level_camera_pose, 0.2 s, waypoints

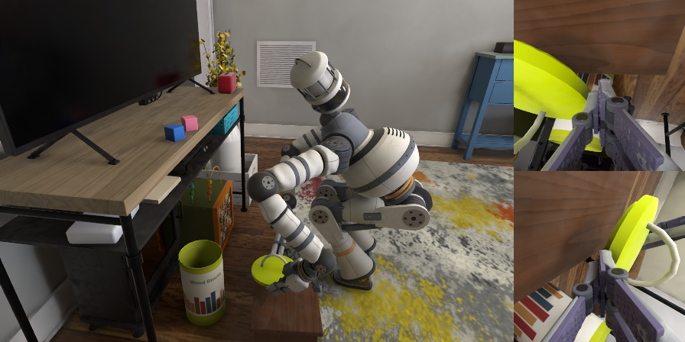R 74 792 934, -25 47 -84, 19 -83 -52, 0. L 57 783 753, -56 77 31, -26 19 -95, 0. Camera 1046, 0 43 90, 100 0 0
R518698484475547416519417448000 L514696438444577531474519405000

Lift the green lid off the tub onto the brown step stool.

R524705481477547415521417448000 L522703437443577529477519405001
